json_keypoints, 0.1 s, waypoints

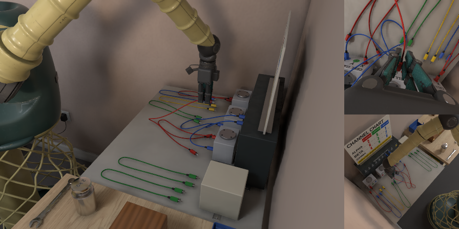R 793 -180 131, 0 0 -100, 60 80 0, 13. Base. Camera 401 -1113 709, 21 81 -55, 97 -26 0
{"arm": {"points": [793.1, -179.4, 250.6, 783.4, -193.0, 130.7, 803.1, -166.8, 130.6]}, "base": [0.0, 0.0, 0.000]}

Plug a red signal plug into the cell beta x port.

{"arm": {"points": [837.9, -175.0, 184.3, 832.7, -183.5, 64.3, 843.7, -166.8, 64.3]}, "base": [-0.4, 0.0, 0.001]}
